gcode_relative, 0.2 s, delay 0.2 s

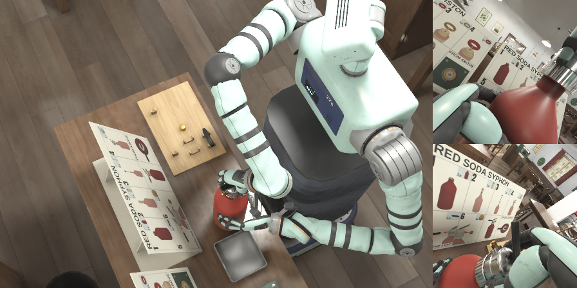R 379 78 259, 1 -1 -100, 52 -85 1, 39, tips 13 12 105, 18 64 106, 4 64 105. L 377 93 147, 26 -96 -9, -96 -26 0, 81, tips 13 14 101, 18 -91 104, 4 -90 105. Base. Camera 661 491 1677, -19 -35 -91, -90 44 2

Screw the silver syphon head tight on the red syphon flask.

T1 G91 G1 X0.5 Y-1.0 Z-0.9 A-0.1 B-0.4 C-23.4 S24.2
T1 M100 (index) -0.5 -1.2 -0.7
T2 G91 G1 X0.0 Y0.0 Z0.0 A0.0 B0.0 C0.0 S76.8
T2 M100 (thumb) 1.0 0.7 -0.1
T2 M100 (middle) -1.3 -0.3 -0.6
